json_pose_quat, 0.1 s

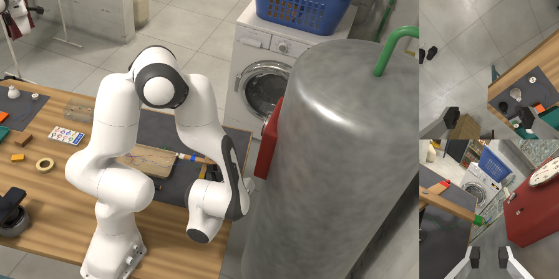R 341 -644 138, 98 -9 -18, 4 -80 61, 24. L 722 419 227, 6 -2 -100, -62 -79 -2, 80. Camera -525 -775 1218, 68 17 -72, 32 -95 7
{"right": {"position": [0.341, -0.644, 0.138], "rotation": [0.237, 0.738, 0.215, 0.594], "gripper": 0.024}, "left": {"position": [0.722, 0.419, 0.227], "rotation": [0.000, 0.945, -0.326, 0.031], "gripper": 0.080}}

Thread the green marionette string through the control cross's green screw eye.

{"right": {"position": [0.356, -0.646, 0.117], "rotation": [0.210, 0.733, 0.223, 0.608]}}
